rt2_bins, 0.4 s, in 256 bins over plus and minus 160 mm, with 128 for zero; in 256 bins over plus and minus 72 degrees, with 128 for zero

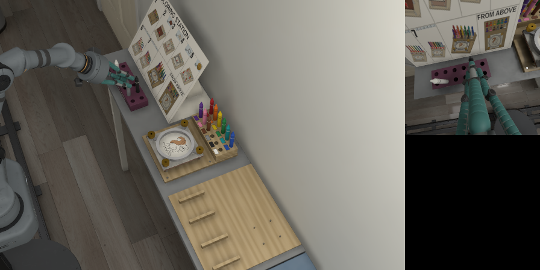R 596 303 955, 69 4 -72, 42 -84 35, 18. Base. Camera 299 -895 2295, 27 53 -81, 91 -41 4

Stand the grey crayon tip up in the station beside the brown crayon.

0 128 128 130 128 128 128 233 128 128 128
